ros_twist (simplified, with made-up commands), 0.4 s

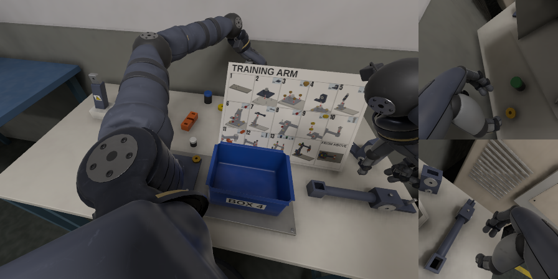R 497 54 191, 0 0 -100, 74 -67 0, 38, tips 15 20 124, 23 73 125, 6 73 125, -10 40 66, -21 39 59. L 580 540 133, -1 0 -100, -84 54 0, 47, tips 15 -16 124, 24 -78 125, 6 -78 125, -10 -40 66, -22 -39 60. Base. Head 59 48. Camera 91 68 511, 34 57 -74, 86 -51 0

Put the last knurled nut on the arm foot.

right_twist: {linear: {x: 0.000, y: 0.000, z: 0.000}, angular: {x: 0.00, y: 0.00, z: 0.00}}
right_gripper: {position: 0.038}
right_thumb: {thumb_x: 0.000, thumb_y: 0.000, thumb_z: 0.000}
right_index: {index_x: 0.000, index_y: 0.000, index_z: 0.000}
right_middle: {middle_x: 0.000, middle_y: 0.000, middle_z: 0.000}
right_ring: {ring_x: 0.000, ring_y: 0.000, ring_z: 0.000}
right_little: {little_x: 0.000, little_y: 0.000, little_z: 0.000}
left_twist: {linear: {x: 0.014, y: 0.014, z: -0.150}, angular: {x: -0.01, y: 0.00, z: -0.14}}
left_gripper: {position: 0.047}
left_thumb: {thumb_x: 0.000, thumb_y: 0.000, thumb_z: 0.000}
left_index: {index_x: 0.000, index_y: 0.000, index_z: 0.000}
left_middle: {middle_x: 0.000, middle_y: 0.000, middle_z: 0.000}
left_ring: {ring_x: 0.000, ring_y: 0.000, ring_z: 0.000}
left_little: {little_x: 0.000, little_y: 0.000, little_z: 0.000}
cmd_vel: {linear: {x: 0.000, y: 0.000}, angular: {z: 0.000}}
head: {pan: 0.00, tilt: 0.00}
